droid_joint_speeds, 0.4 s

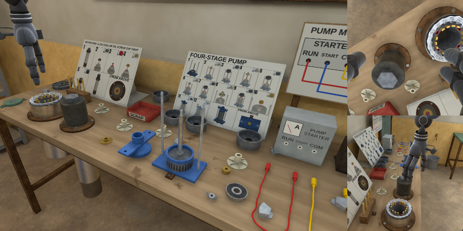R joints 133 -2 -104 98 -67 41 121, 595 247 226, 0 1 -100, 31 95 0, 116, tips 0 -71 177, 15 67 178, -15 67 178. Torso joints 480. Camera 407 -684 486, 62 63 -48, 72 -69 2

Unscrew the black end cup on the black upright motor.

[-0.12, 0.16, -0.15, -0.06, -0.06, -0.09, 0.03, 0.23, 0.000, 0.003, 0.000, 0.000, 0.000, 0.000, 0.000, 0.000, 0.000, 0.001]
